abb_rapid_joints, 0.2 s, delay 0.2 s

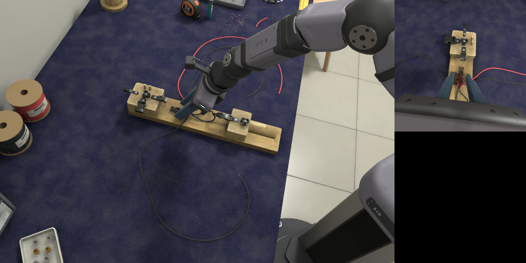R joints 68 55 91 -135 -12 -63, 312 -521 43, 30 -34 -89, -75 -67 1, 36. Torso joints 820. Camera 612 -29 853, -31 -43 -85, -87 49 7
MoveAbsJ [68.3,54.6,91.3,-134.9,-12.2,-62.7], vmax, fine, tool0;
g_MoveTo 36.3;
Set_torso [819.6];

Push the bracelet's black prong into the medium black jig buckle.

MoveAbsJ [68.2,55.7,90.5,-133.0,-11.8,-64.5], vmax, fine, tool0;
